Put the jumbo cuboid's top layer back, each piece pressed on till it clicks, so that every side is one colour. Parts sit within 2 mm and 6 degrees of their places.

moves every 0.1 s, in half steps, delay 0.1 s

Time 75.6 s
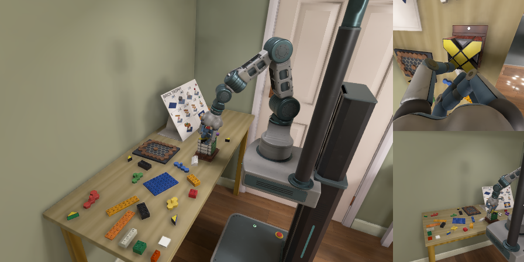C529 R521648504474596508535517408033t500475657i477500597m500527657r514500631e591537503

Rt500491506
Rt500490505
R502520500t500489503
R502508502t500488502
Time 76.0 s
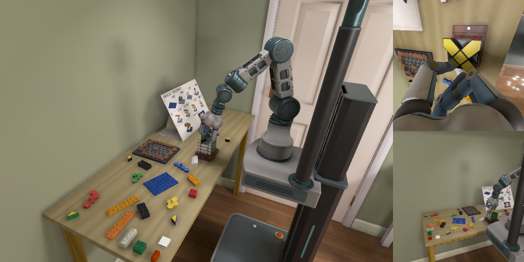C529 R521648504474596508535517408035t500474659i477500597m500527657r514500631e591537503

R504490508494508494500t500489500
R510468518496524492500t500493498
R520458524498542490500t500504497
R532470536502560486500t500508498
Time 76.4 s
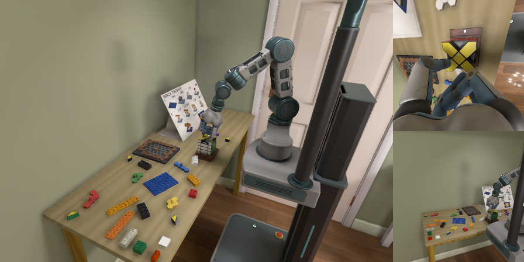C529 R524643507480597510520514403043t500465658i477500597m500527657r514500631e594536503

R536488542502570484500t500508499
R534498544500574484500t500505500
R532504542498576484500t500503500
R530508540496576482500e472514506
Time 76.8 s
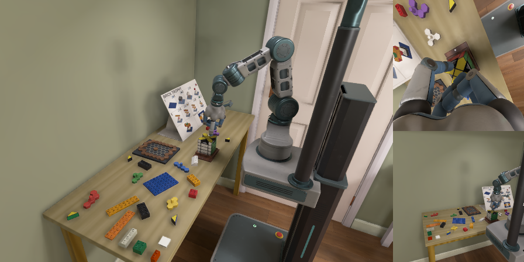C529 R531641516499599516470515406035t500473657i477500597m500527657r514500631e592537504

R528510538492576484500
R530512536492576486500
R528514538490576486500
R526516538488576488500
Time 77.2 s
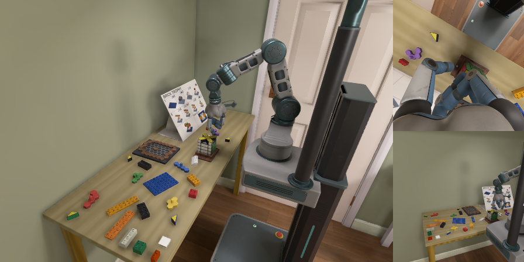C529 R538644524516599506425516435034t500474657i477500597m500527657r514500631e586540508

R528516538486576490500
R530518538486576492500
R530518538484576496500
R530520538484576498500e522520550
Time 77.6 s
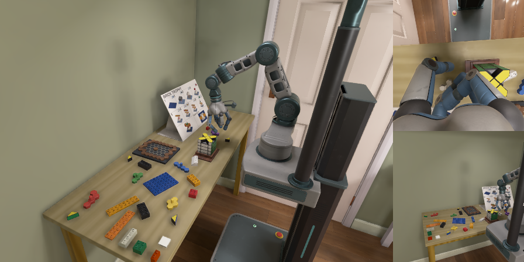C529 R544647531520597485403517483034t500474657i477500597m500527657r514500631e585543517

R532522538484576500500e530522548
R534522538484576502500
R536524538484574504500
R538526536484572506500
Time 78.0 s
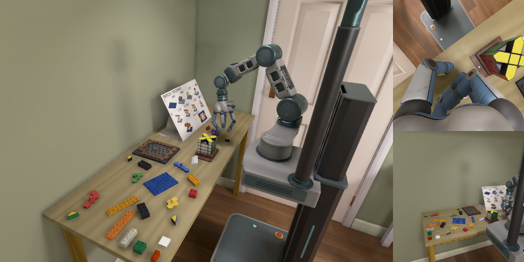C529 R550652539505594466408518535034t500474657i477500597m500527657r514500631e592547528

R536526536486568506500
R534524534488560506500
R530522530492550506500
R526520526494540506500
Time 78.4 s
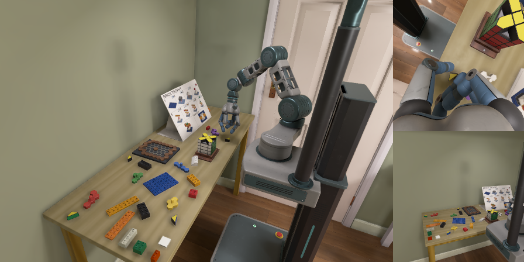C529 R557657546485590460431519570034t500474657i477500597m500527657r514500631e601550535

R522516520496528506500
R516512516498518504500
R510508510500510502500
R504504502500504500500
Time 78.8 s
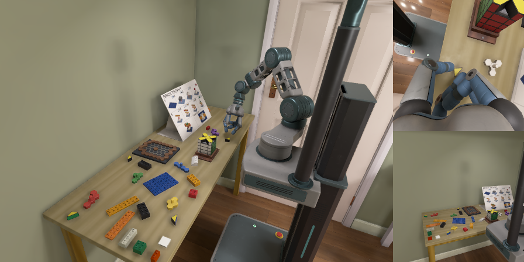C529 R560660550476589461442519579034t500474657i477500597m500527657r514500631e605551537

R500502500500502500500
hold
hold
R498506496
R496516494
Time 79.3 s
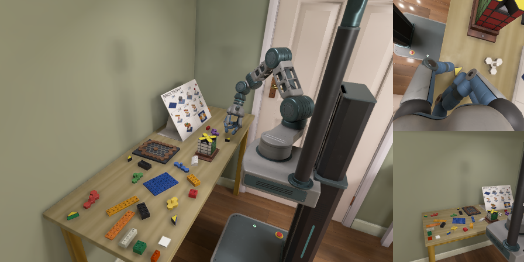C529 R560660550476589462443519580034t500474657i477500597m500527657r514500631e605551537

R496528494
R496536494e492522510
R498536496
R500530498
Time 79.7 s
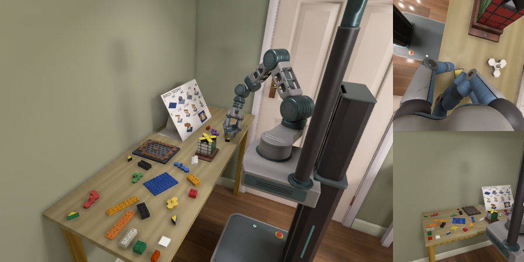C529 R559665548476589461443519580034t500474657i477500597m500527657r514500631e604554539

R498522500
R500516500500500500500
hold
hold
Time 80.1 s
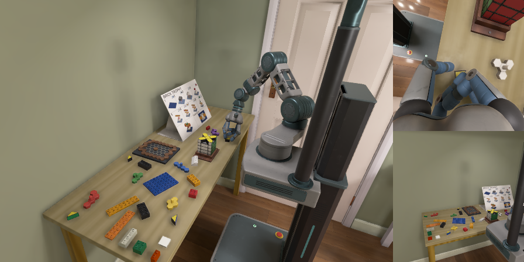C529 R559671548476589461443519580034t500474657i477500597m500527657r514500631e602557541

hold
hold
Rt500508500m500493501
hold
Rt500507500m500493501
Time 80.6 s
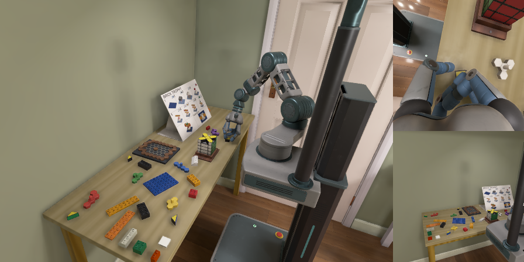C529 R559671548476589461443519580025t500479658i477500597m500523658r514500631e603557541

Rm500493499
hold
Rm500496499
Rt500501500m500495498
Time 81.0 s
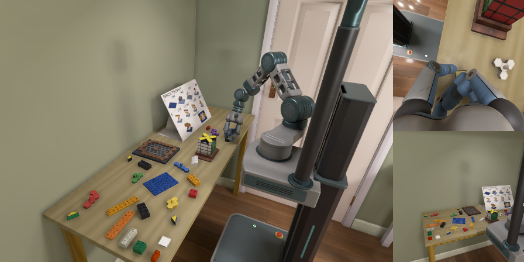C529 R559671548476589461443519580018t500481658i477500597m500518658r514500631e602557541

Rt500502500m500493498
Rt500503499m500492497
Rt500505498m500491497
Rt500506497
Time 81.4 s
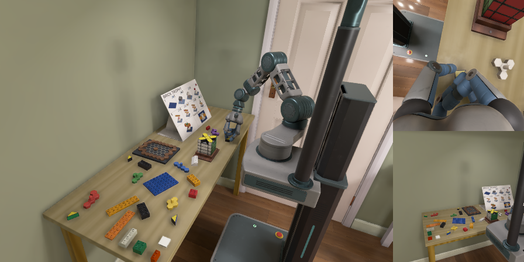C529 R559671548476589461443519580016t500481658i477500597m500516658r514500631e603557541

Rt500507496m500492496
hold
R500494500
R500482500
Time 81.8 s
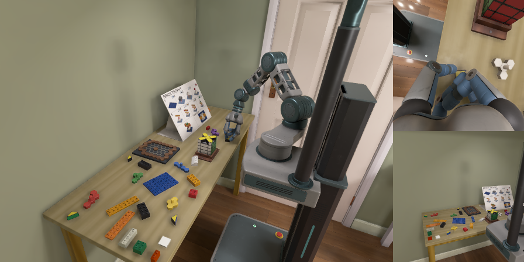C529 R559670548476589461443519580015t500482657i477500597m500516658r514500631e603557541

R496466496500502500500
R490448492500508500500
R480438480500522500500
R466436466500540500500
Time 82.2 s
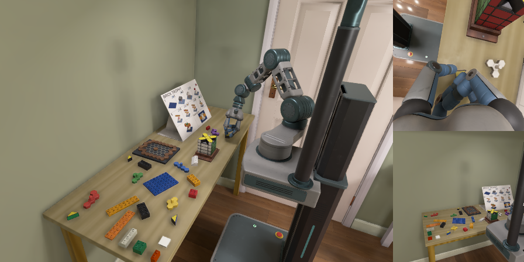C529 R557661546473589464449519584016t500482657i477500597m500517658r514500631e605550535

R454440456498552500500
R448446452498558500500
R448452450500562500500
R448456448500564500500
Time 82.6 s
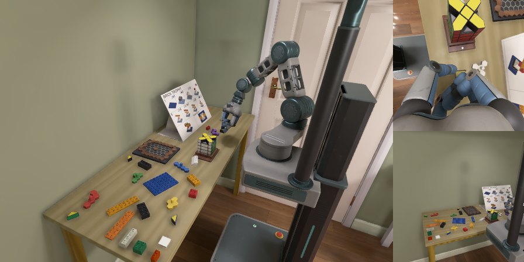C529 R548650538462589475481519596016t500482657i477500597m500517658r514500631e607542523

R446460446500560502500
R444466448500556502500
R444472450498548500500
R448484452498538500500
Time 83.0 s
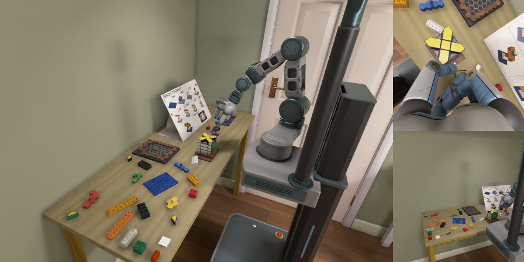C529 R535642526455589495527519595015t500482657i477500597m500517658r514500631e611535506

R460502462500526500500e488502486
R476520476e478506496
R490528488
R496526496
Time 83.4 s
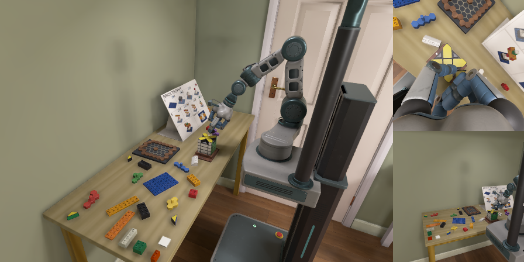C529 R529644520455589500538519591015t500482657i477500597m500517658r514500631e607535505

R498516498
hold
hold
hold
R500502500500504502500
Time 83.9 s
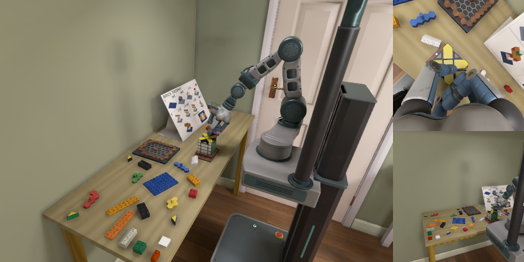C529 R529647520455589500537519591015t500482657i477500597m500517658r514500631e606536505

R498504500502506502500
R498506498
R498504496e500506492
R498504498
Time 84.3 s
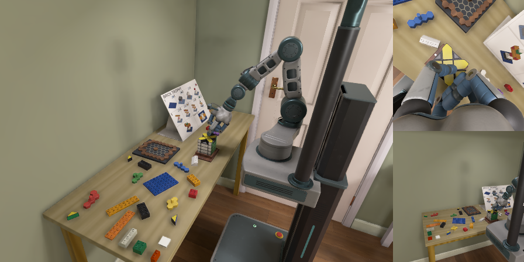C529 R529648520454589502539518590015t500482657i477500597m500517658r514500631e605536505

R500502496
hold
hold
hold
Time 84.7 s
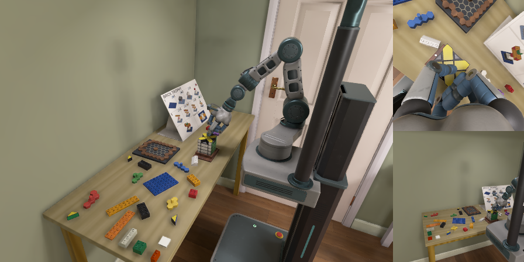C529 R529648519454589502539518590015t500482657i477500597m500517658r514500631e605537504

Rt500492500m500507500
Rt500489500
Rt500488500
Rt500496500m500506500
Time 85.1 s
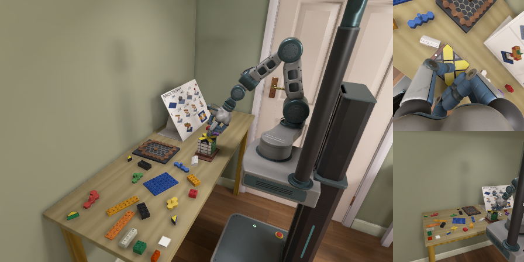C529 R529648519454589502539518590028t500474657i477500597m500521658r514500631e605537504

Rt500502501m500503500
Rt500505501m500501500
hold
Rt500502500
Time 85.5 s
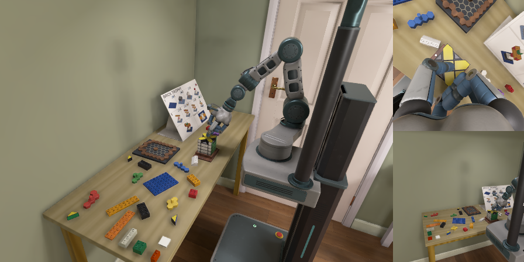C529 R529648519454589502539518590030t500475658i477500597m500525658r514500631e605537504

hold
hold
R502496506498500500500
R506492514496500502500
R510494522492500504500
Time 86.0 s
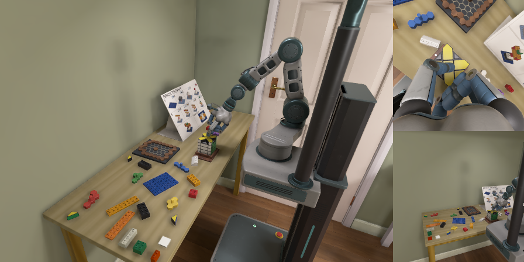C529 R529647521453589501539520590030t500476658i477500597m500524658r514500631e606537505

R512500524488500506500
R510506522490502504500
R508510518494502504500
R504512508496500502500
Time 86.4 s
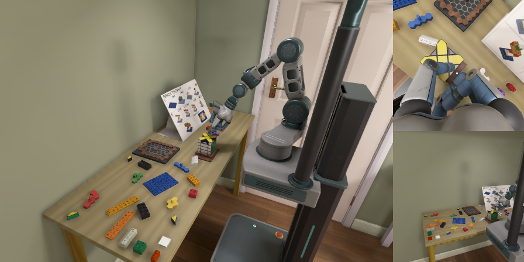C529 R531648525451587495539527588030t500476658i477500597m500524658r514500631e606538508

R502512502
R498512500
R500516498
R500520498
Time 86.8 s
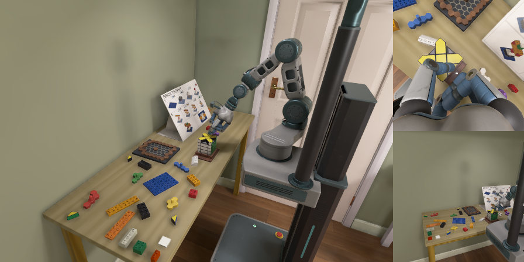C529 R531649525449586494538529588029t500476657i477500597m500524658r514500631e605538509

R500524500
R500524500
Rt500498503
Rt500497504
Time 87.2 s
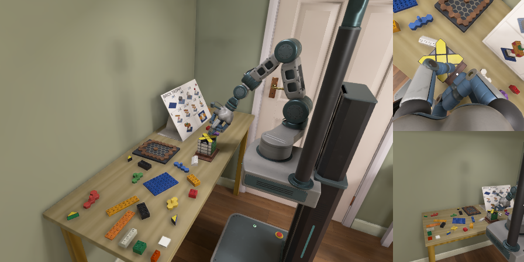C529 R531649525448585493538530588029t500477656i477500597m500524658r514500631e605538510

hold
Rt500496504
R500526500t500495504
R498530498t500495503
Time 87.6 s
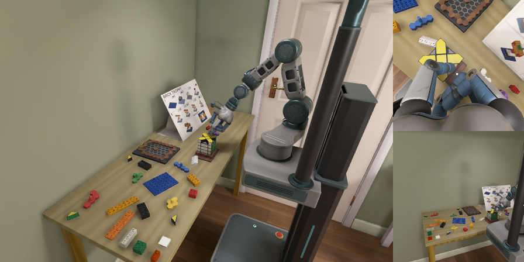C529 R531649525448585493538531587029t500476659i477500597m500524658r514500631e605538510

R498532498t500495502
Rt500495500
Rt500495500
Rt500495500
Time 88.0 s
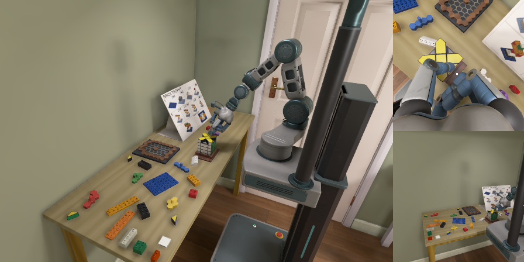C529 R531649525448585492538531587031t500475657i477500597m500524658r514500631e605539510

Rt500497501
Rt500498503
R500530496t500500505
R500532496t500504504
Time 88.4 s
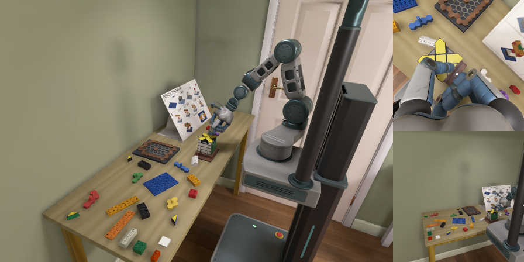C529 R531649525448585492538531587030t500476656i477500597m500524658r514500631e605539511

R500534498t500505503
Rt500502503
R500538500t500498503
Rt500494503
Rt500491502
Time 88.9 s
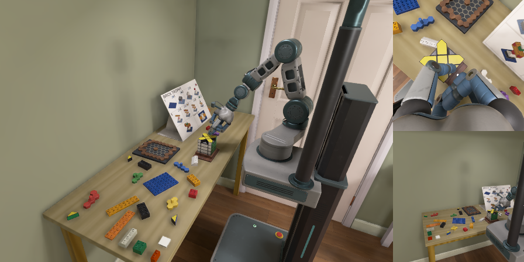C529 R531649525447584492537532587026t500479658i477500597m500524658r514500631e605539511

Rt500485501m500506500
Rt500487499
Rt500486500
Rt500480503
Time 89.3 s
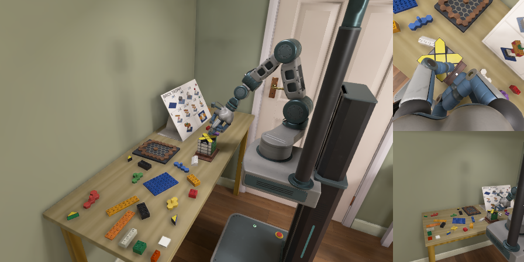C529 R531650526447585492538531587037t500473654i477500597m500529658r514500631e604539511

Rt500479506
Rt500488506
Rt500498505
Rt500507504
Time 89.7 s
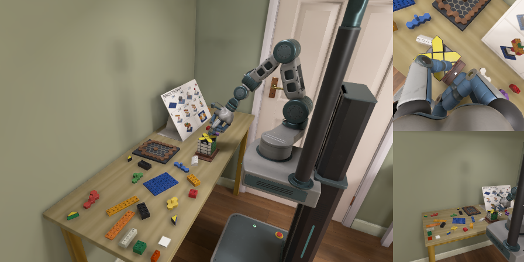C529 R531651526448585493538531587044t500468654i477500597m500530658r514500631e604539511

Rt500509503m500500499
Rt500509503
Rt500505504
Rt500497505
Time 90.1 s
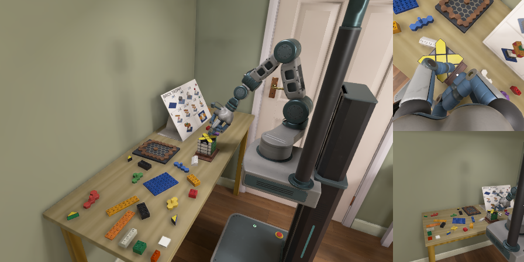C529 R531650525447585492537532587035t500476656i477500597m500530657r514500631e604539511

Rt500487505
R500536502t500479504
R498524498t500481502
R492506492t500482501
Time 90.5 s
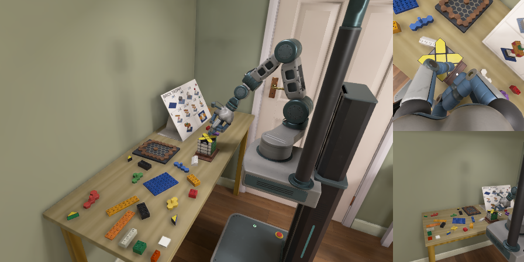C529 R531649525447585492538531587038t500473658i477500597m500530657r514500631e605539511

R474486484508498494500t500483500
R452470480508496498500t500490500
R422480475508492498500t500499500
R402496471510490500500t500514499
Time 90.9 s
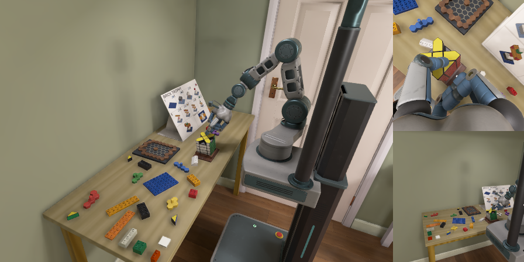C529 R525646523450586494537528589055t500456658i477500597m500530657r514500631e602538509

R394512467510490502500t500516499
R396524465512488502500t500511500
R394518465512486504500t500506500e418528497
R396516465512484506500
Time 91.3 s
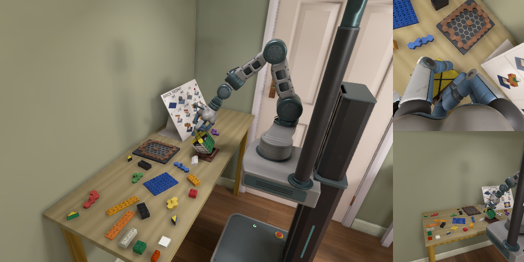C529 R503648517449586495528522593039t500472657i477500597m500530657r514500631e585542510

R398518467512484506500
R396520469512484508500
R396520469512482508500
R398518467512482508500
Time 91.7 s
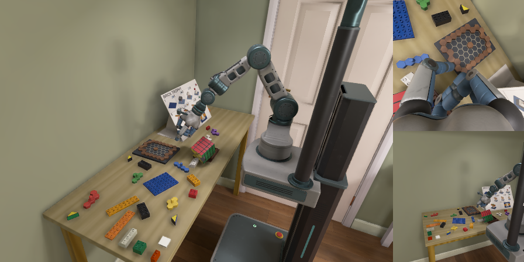C529 R482651510446584495516515597038t500474658i477500597m500530657r514500631e567548509

R396518469510482508500
R396518469510482510500
R398518471510484510500
R398518471510484510500
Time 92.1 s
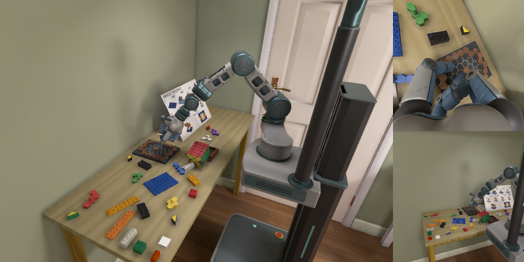C529 R460655503442581494502509600038t500474658i477500597m500530657r514500631e551556507

R400518471508486508500
R404518471508486508500e434550489
R414514473506488508500e442548490
R424512477504490506500
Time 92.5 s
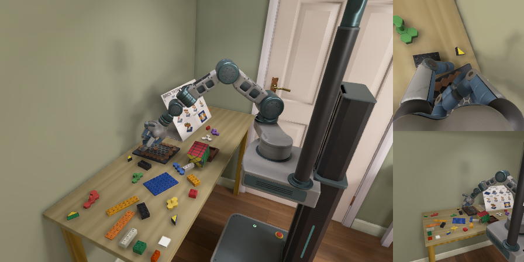C529 R439659497439579492491503600038t500474658i477500597m500530657r514500631e536566505

R438510481502494506500
R450510486502496504500
R464504490502498504500
R476502492502498502500
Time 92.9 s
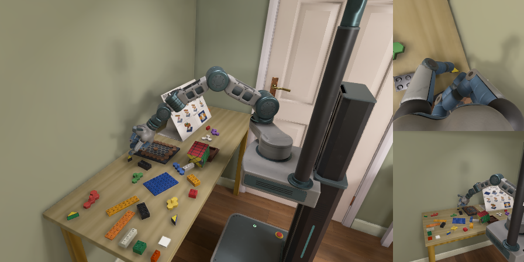C529 R427661493437577491487501599038t500474658i477500597m500530657r514500631e528572503

R488502496
hold
hold
R500512502
